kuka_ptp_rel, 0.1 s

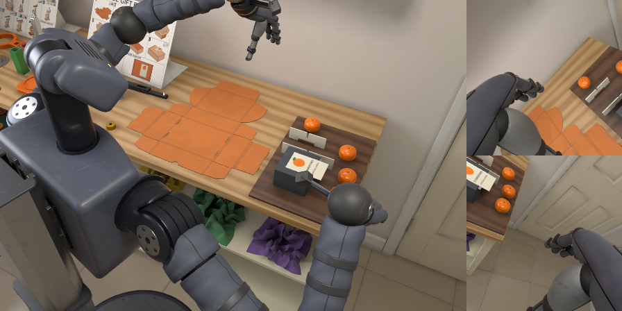R joints -13 64 56 126 78 -102 15, 360 -457 1078, 0 0 -100, 100 0 0, 96, tips 15 -12 123, 21 106 124, 4 106 125, -13 107 122, -28 104 102. L joints 109 8 -72 69 68 -98 57, 611 -12 1229, 0 0 -100, -100 0 0, 96, tips 15 12 123, 21 -106 124, 4 -106 125, -13 -107 122, -28 -104 102. Torso joints 672. Base. Camera -212 -609 1815, 55 46 -70, 66 -75 2

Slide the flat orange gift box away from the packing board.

R: PTP_REL {A1 -0.01, A2 -0.07, A3 0.08, A4 -0.01, A5 -0.01, A6 -0.06, A7 -0.09}
L: PTP_REL {A1 0.01, A2 -0.09, A3 -0.01, A4 -0.07, A5 -0.02, A6 0.00, A7 0.02}
SET_base({forward 0.0, left 0.0, turn_left 0.40})
